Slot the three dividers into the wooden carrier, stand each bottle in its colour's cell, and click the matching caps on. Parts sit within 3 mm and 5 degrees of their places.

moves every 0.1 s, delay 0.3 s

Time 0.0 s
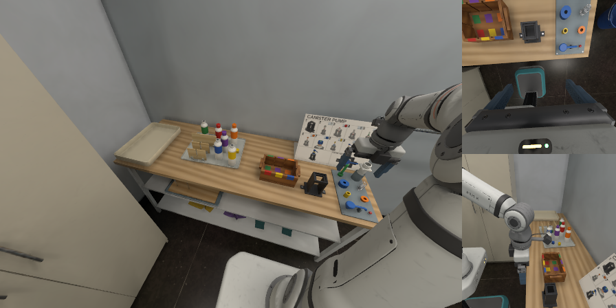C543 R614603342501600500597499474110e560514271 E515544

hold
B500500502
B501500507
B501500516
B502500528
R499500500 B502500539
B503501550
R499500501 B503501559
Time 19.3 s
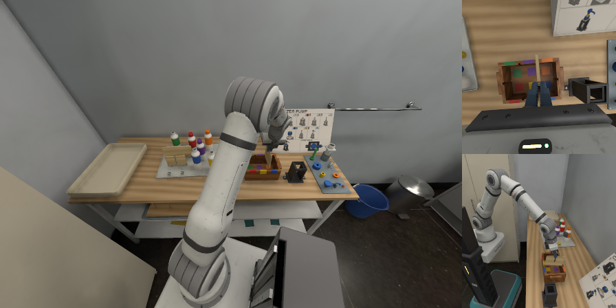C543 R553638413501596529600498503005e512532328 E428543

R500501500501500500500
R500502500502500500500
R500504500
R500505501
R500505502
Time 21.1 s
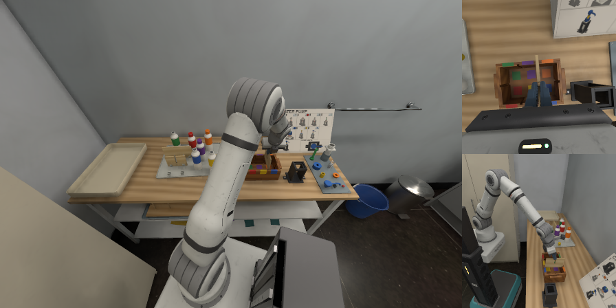C543 R553643413501593536600498503005e513532327 E428543

R501535498
R500530499
R500519500
R499508499
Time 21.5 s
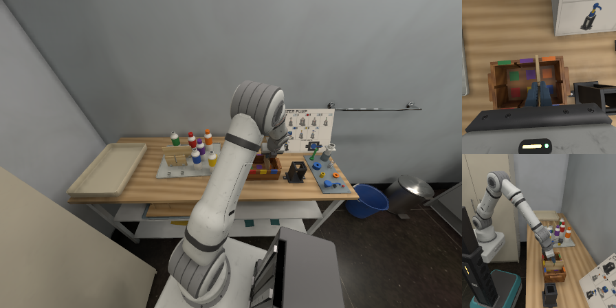C543 R553654412501592540600498503005e516536331 E428543

hold
hold
R500500500
R500500500500500500528
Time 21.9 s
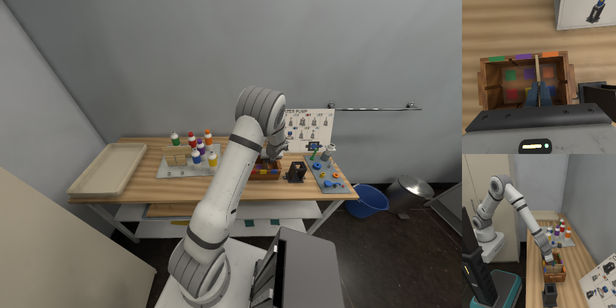C543 R553659412501592540600498503005e518538333 E428543

hold
hold
hold
hold
hold
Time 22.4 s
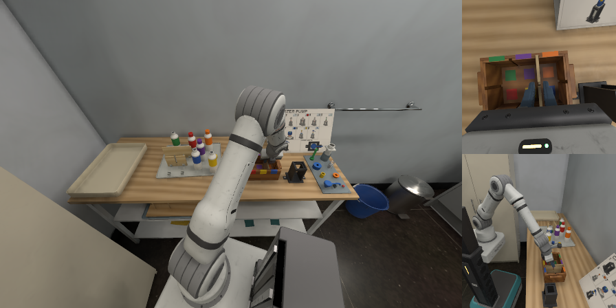C543 R553659412501592540600498503025e518538333 E428543

hold
R500499500
R500498500
R500491500
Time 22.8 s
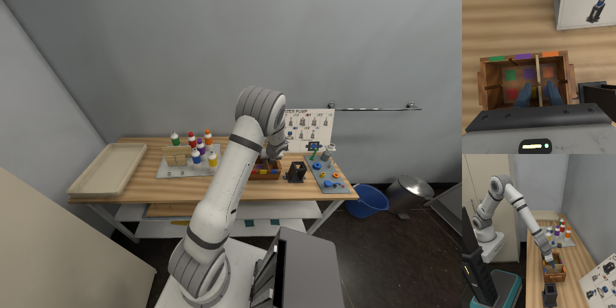C543 R553659412501592540600498503033e518538333 E428543

R499483500
R494474501
R486470502499499500500
R470473503498495500500
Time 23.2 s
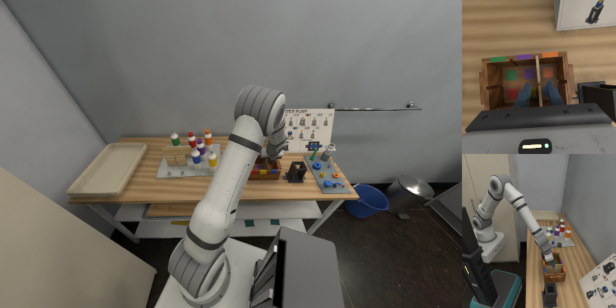C543 R553656411501592540600498503033e517537332 E428543

R455479504498492500500
R447484505497487500500
R445486505496484500500
R446488504495482500500
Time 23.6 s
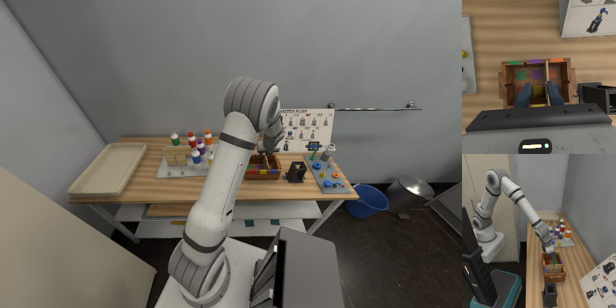C543 R542645413499592538600498508033e509530327 E428543

R447489504495481499500
R448490504496480499500
R448490505496480499500
R448491504496481499500
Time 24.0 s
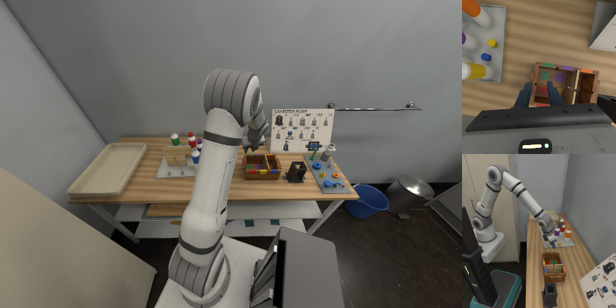C543 R520640414492595531595498532033e500527326 E428543

R448492504495481498500
R448492504496481498500
R448491504496481498500
R449491504496481497500
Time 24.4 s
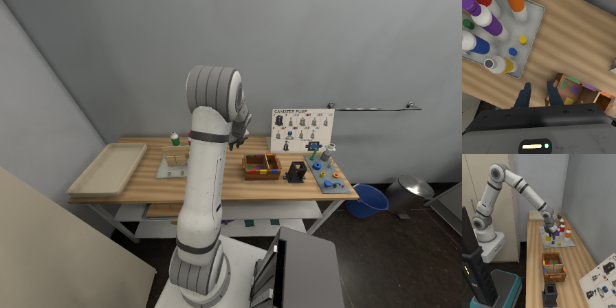C543 R499636415487597522582498557033e492526327 E428543

R449492504496481497500
R449493504497480497500
R449494504497480497500
R449498505498481497500
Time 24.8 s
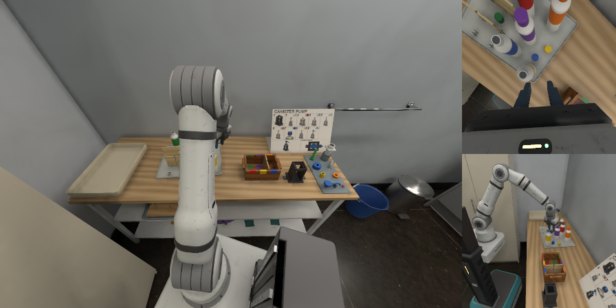C543 R478633417487598513564499577033e483527329 E428543

R450505505498481496500
R451513505498481496500
R453518505498481496500
R454522505498481496500
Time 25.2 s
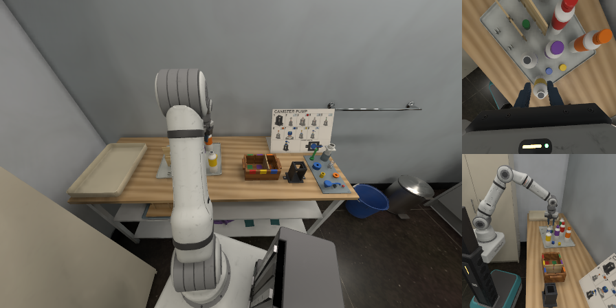C543 R457632418490599506541499591033e474530333 E428543

R454523504499481496500
R454524504499482496500
R453524505500482496500
R453525506500485497500
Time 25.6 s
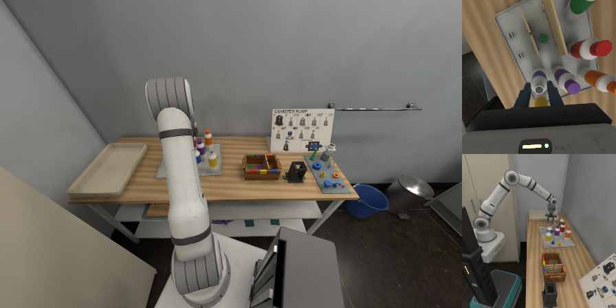C543 R437641420495600501514500599033e463537341 E428543

R455524505500489498500
R466519504500494499500
R477512503
R489505501
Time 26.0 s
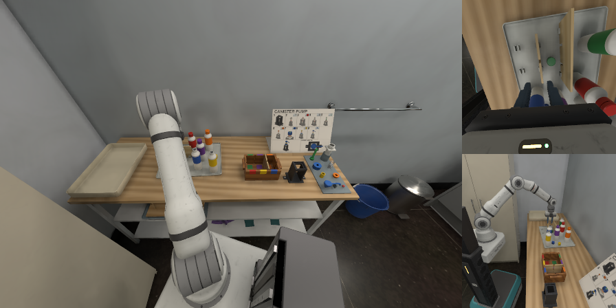C543 R418651422500600500493500600033e452547347 E428543

R496502500501500500500
hold
hold
hold
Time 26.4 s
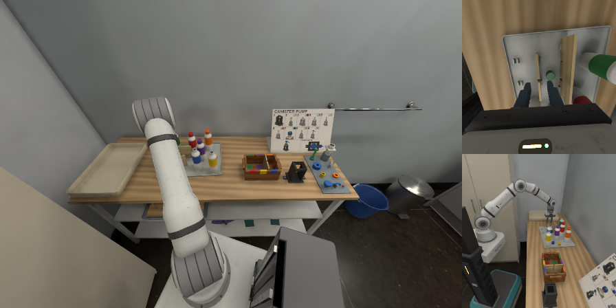C543 R412654422500600500491500600033e448550348 E428543

R500506500
R500515500
R500528499
R500534500
R500529500
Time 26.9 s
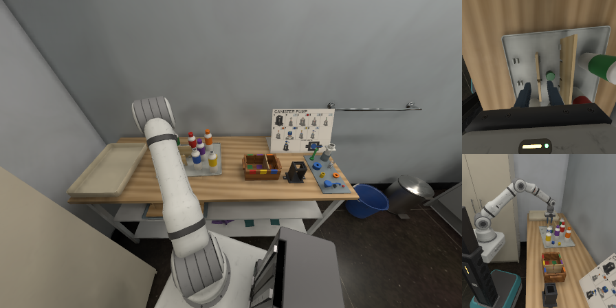C543 R412656422501600501491499600033e447551349 E428543

R500518500
R500507500
hold
R500500500
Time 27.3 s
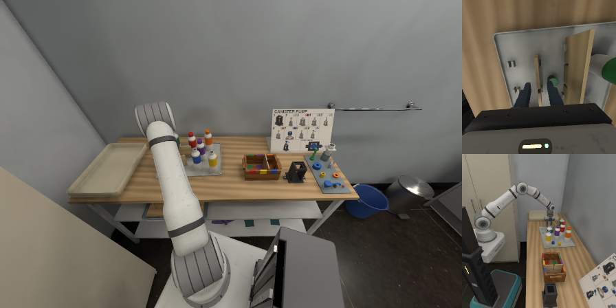C543 R412668422501600501491499600033e446557352 E428543

hold
R500500500500500500467
hold
hold
hold
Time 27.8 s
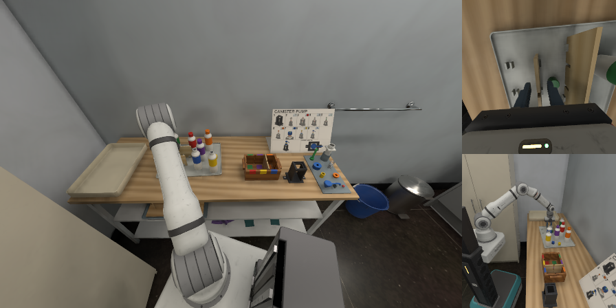C543 R412669422500600501491499600032e445557353 E428543

hold
hold
R500498500
R500491500
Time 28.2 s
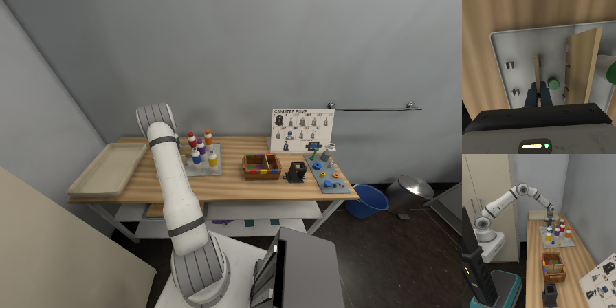C543 R412669422500600501491499600006e445557353 E428543

R501481498
R506469493500501500500
R513461487500503500500
R523459477500507500500
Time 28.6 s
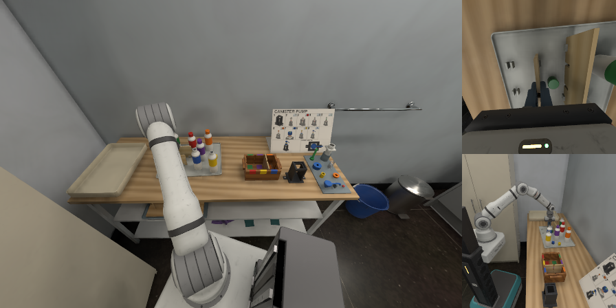C543 R412664422500600501491499600006e446555351 E428543

R530461469499511500500
R534464465499515500500
R535466464499518500500
R537469464500520500500
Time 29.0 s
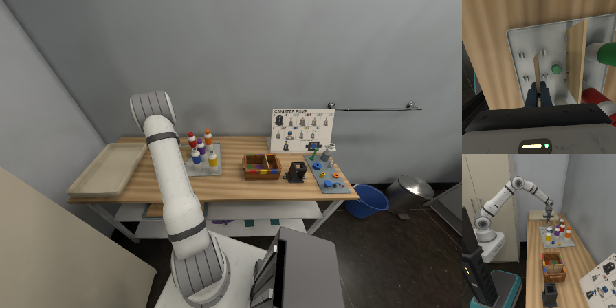C543 R420650414500600501500499600005e453541341 E428543

R539470464500521500500
R542472466499521499500
R545475469499521499500
R549480473499521500500
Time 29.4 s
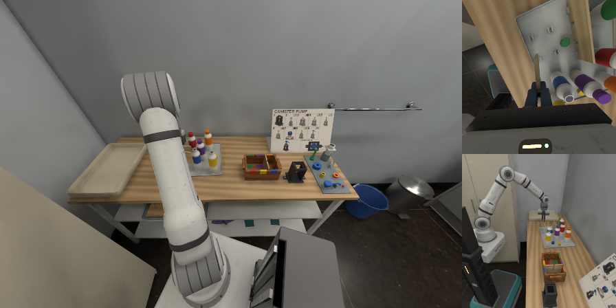C543 R435637400500600501527499596005e463527326 E428543

R553483476500521500500
R556487481499521500500
R558492486499520499500
R559497493500520499500
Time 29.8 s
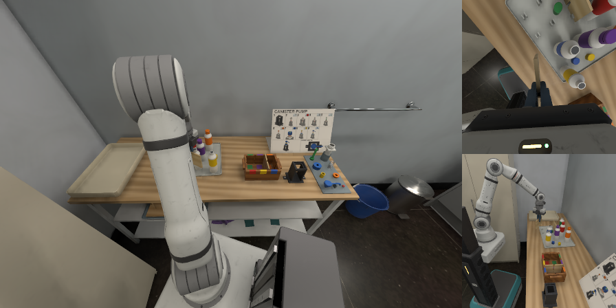C543 R455628389500600501553500585005e473518312 E428543

R560502499500521499500
R560506506500521499500
R559510511500521499500
R557513517500521499500
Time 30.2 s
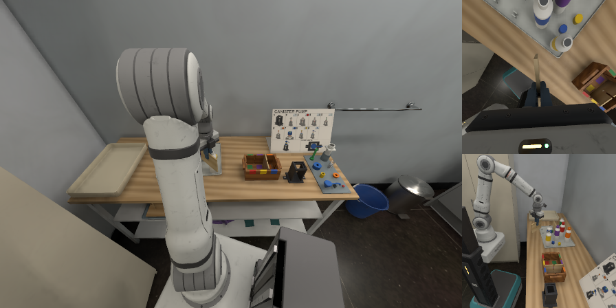C542 R479626385500600501575500566005e480516306 E428543

R556515520500521500500
R554517524500520500500
R553518526500520499500
R551519528500520499500
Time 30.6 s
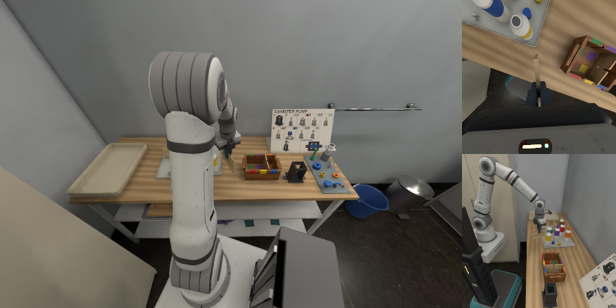C543 R502631391500600500591500541005e488520315 E428543

R550521529500519499500
R548521531500516499500
R545520530500511499500
R534516524501506500500
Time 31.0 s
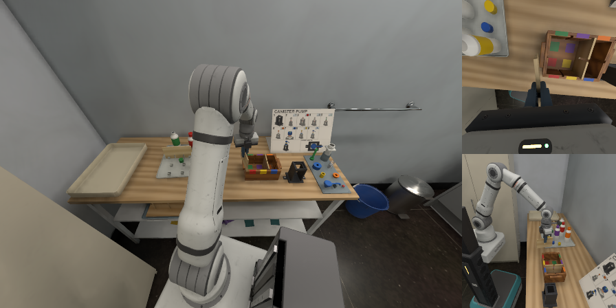C543 R523638402500600500599500514005e498528328 E428543

R523511516501503500500
R511505508
hold
hold
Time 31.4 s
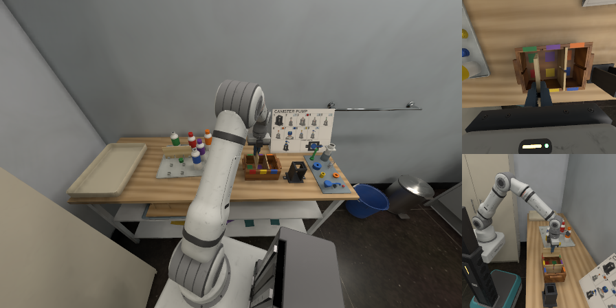C543 R537645411500600500600500503005e507537338 E428543

hold
hold
R500502501496500500500
R500504502493500499500
R500506502
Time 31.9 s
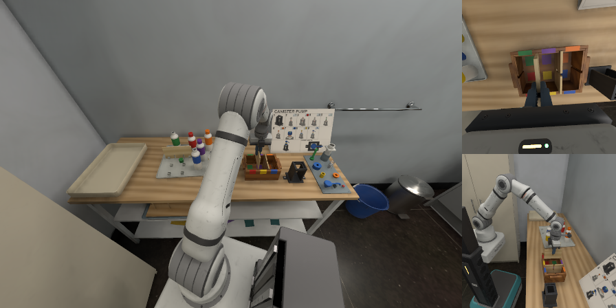C543 R538646412501600500600499503005e507538338 E428543

R500506501
R500505500500500500500
R500504502
R500503501502500500500
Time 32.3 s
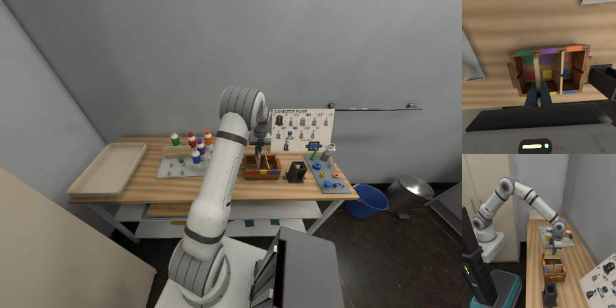C543 R538648413502600494600499503005e508541342 E428543

R500502499504500500500
hold
R500500499
hold
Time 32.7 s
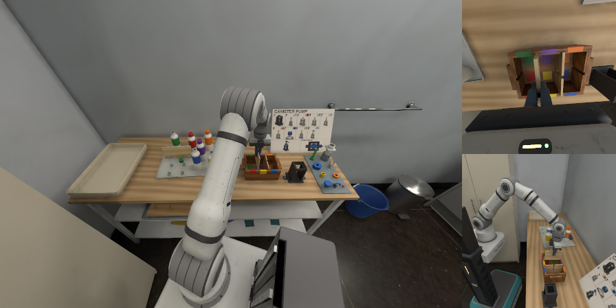C543 R538649413501600497600499503005e508541342 E428543

hold
hold
R500506500
R500514500501500500500
R500524499502500500500
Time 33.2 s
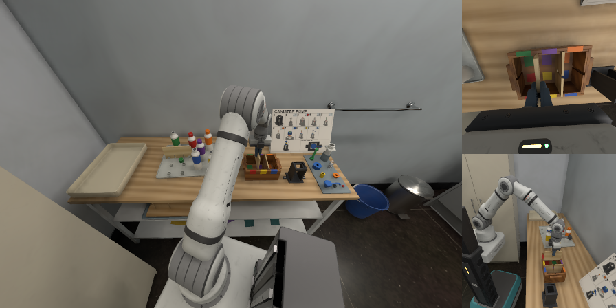C543 R538649413501600497600499503005e508540341 E428543

R500529499
R500531499
R500528499
R500519499
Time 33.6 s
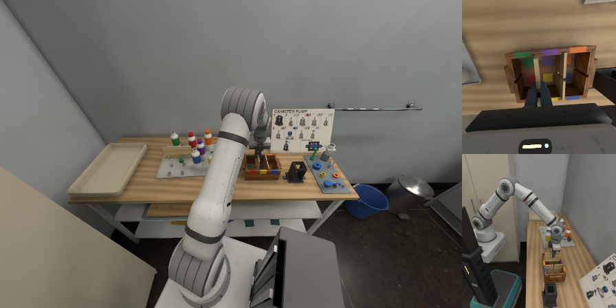C543 R538656412501600499600499503005e509543343 E428543

R500510500
R500504500
hold
hold
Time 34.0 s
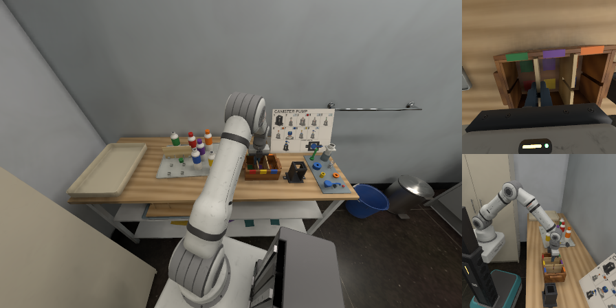C543 R538666412501600499600499503005e511547347 E428543

hold
R500500500500500500528
hold
R500499500
hold
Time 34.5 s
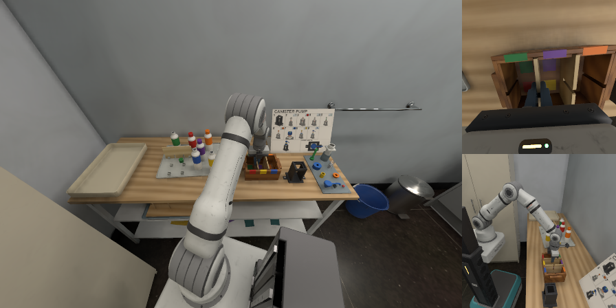C543 R538667412501600499600499503005e511547347 E428543

hold
hold
hold
hold
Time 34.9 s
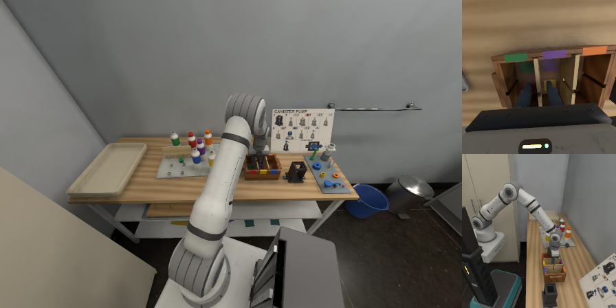C543 R538666412501600499600499503033e511547347 E428543

R499495500
R499486500
R496476500
R490470502500501500500
R477468505500504500500
R462470509499508500500
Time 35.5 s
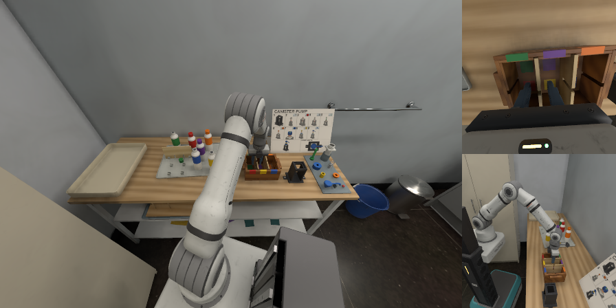C543 R538663412501600499600499503033e510545345 E428543

R452474511497513500500
R449478512496517501500
R449481512497520501500
R449482511497521501500
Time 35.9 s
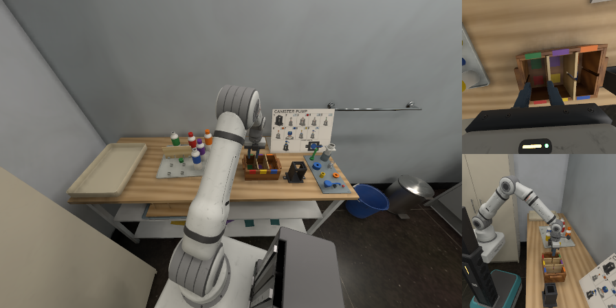C543 R524649415501600498600499492033e501539342 E428543

R448483511497520502500
R448483512497520502500
R448485512497521502500
R448486512497521502500
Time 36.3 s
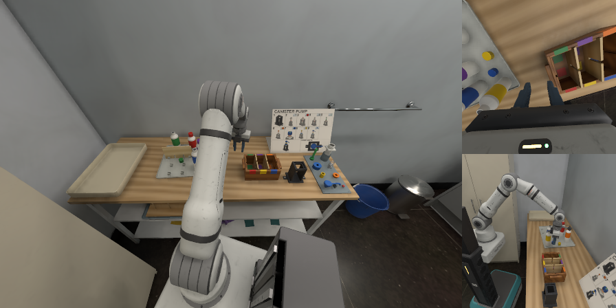C543 R506643419499600494595499468033e492538343 E428543

R448487512497521503500
R448488513497520503500
R447489513498520503500
R446491513498520503500
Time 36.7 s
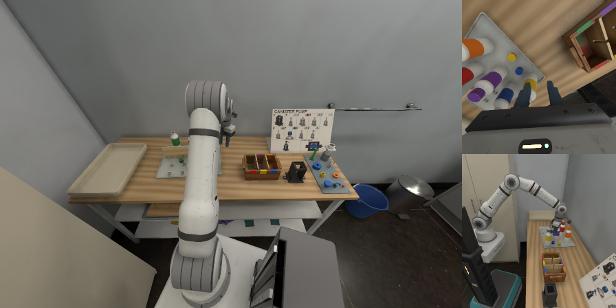C543 R484637424495599491581499442033e483539345 E428543

R446492512498521503500
R446492513498521503500
R446493513498521504500
R446494513499520504500
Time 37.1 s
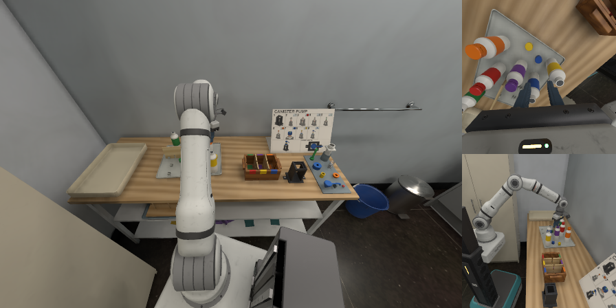C543 R460632429487599490558499419033e475542348 E428543

R446495514499520504500
R446496514499520503500
R445497515500519503500
R444498515500516503500
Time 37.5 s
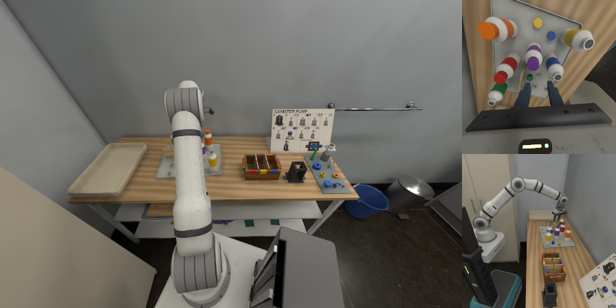C543 R437629434480598493533500406033e467546351 E428543

R451498512500511502500
R464500509500506501500
R480500505
R492499502
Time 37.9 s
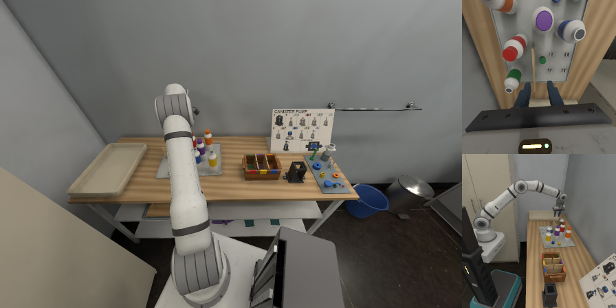C543 R417629439476597497512500401033e457553354 E428543

hold
hold
hold
hold
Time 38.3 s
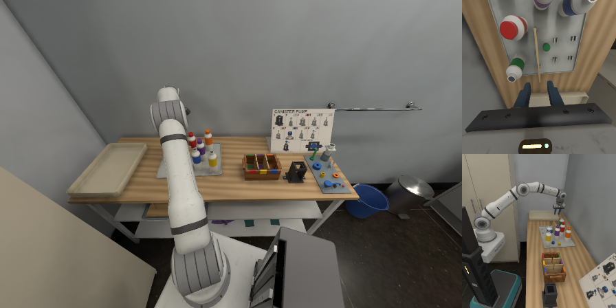C543 R410629441475597498509500400033e455556355 E428543

R501509500
R502520500
R504537500
R505549501
R505557501500501500500
R503557501
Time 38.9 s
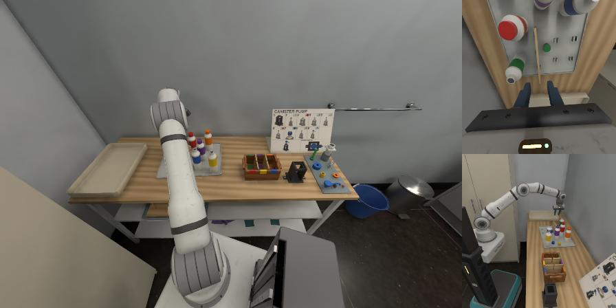C543 R410634441475597498509500400033e455557356 E428543

R498553499
R493546499
R492532500
R495519500
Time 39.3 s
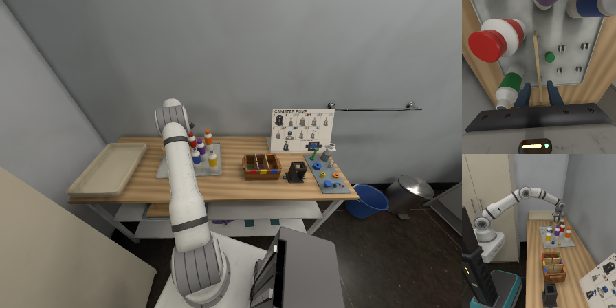C543 R412656441475597498508500400033e454565361 E428543

R498508500
hold
hold
hold
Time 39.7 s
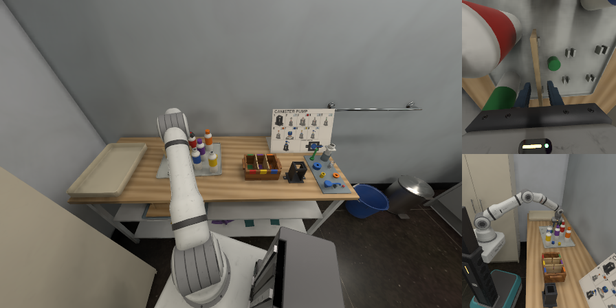C543 R409669441475597498508500400033e452570363 E428543

R500499499500500500467
hold
R500500500
hold
hold
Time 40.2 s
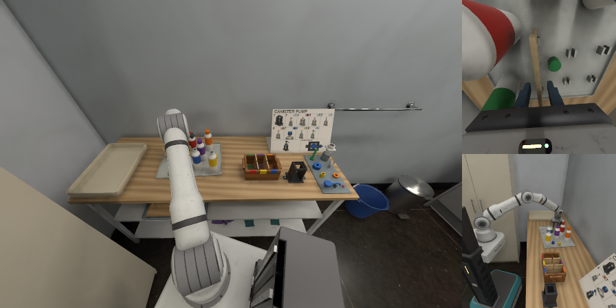C543 R409669441475597498508500400033e452570363 E428543

hold
hold
hold
R500498500
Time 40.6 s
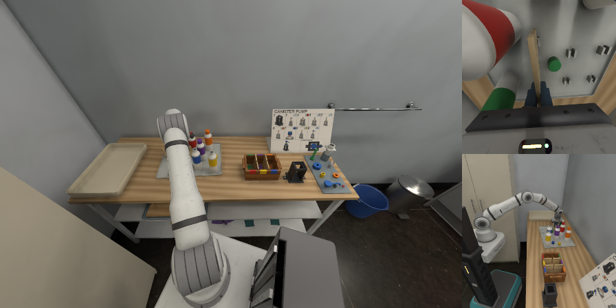C543 R409669441475597498508500400006e452570363 E428543

R500491500
R500480500
R501463500
R502449499
R505441498
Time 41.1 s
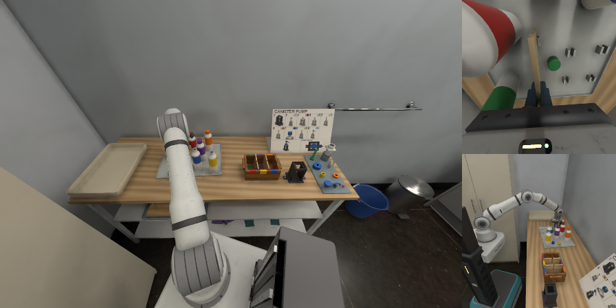C543 R409665441475597498508500400005e452569362 E428543

R508440498
R513442497
R519444496
R529449493499501500500
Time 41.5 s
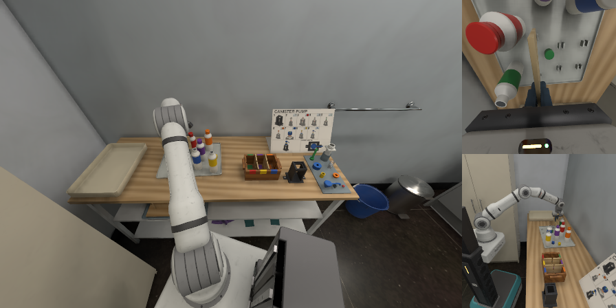C543 R411643440475597498508500400005e455558357 E428543

R538455491
R547468489500501500500
R553480488
R557492487
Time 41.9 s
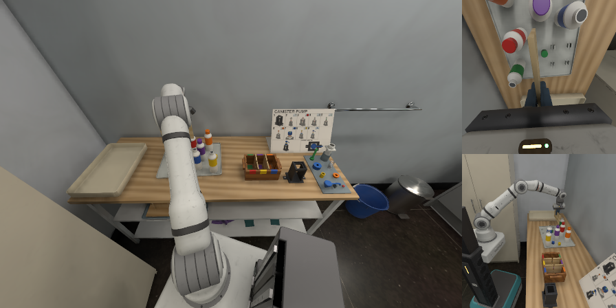C543 R422622438475597498507500400005e461548351 E428543

R558500487
R559506487499501500500
R558508487
R558510486
